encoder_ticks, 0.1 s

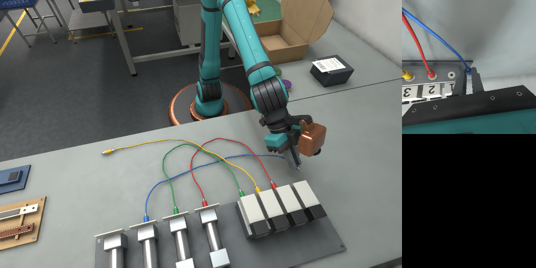R joints -19 -1 110 29 35 -43, 711 283 66, 48 45 -75, -68 73 0, 13. Camera 1035 35 625, -60 -6 -80, -7 100 -3
1837,2040,3300,2375,2449,1558,13

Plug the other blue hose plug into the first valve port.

1819,2028,3315,2209,2390,1811,0
